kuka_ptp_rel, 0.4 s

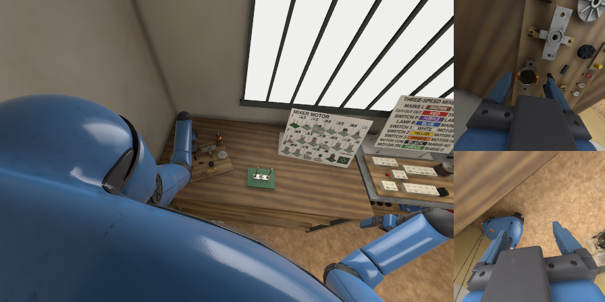R joints 31 15 99 0 -113 -31, 452 -440 202, 0 0 -100, 0 -100 0, 94. L joints 36 22 67 1 -89 -76, 480 498 89, 1 -1 -100, -65 -76 0, 72. Torso joints 830. Base. Head 30 58. Camera 90 35 921, 46 26 -85, 50 -87 0

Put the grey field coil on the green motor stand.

R: PTP_REL {A1 -0.08, A2 -0.01, A3 0.04, A4 -0.03, A5 -0.02, A6 0.06}
L: PTP_REL {A1 0.68, A2 0.47, A3 -1.68, A4 -0.88, A5 0.95, A6 -2.09}
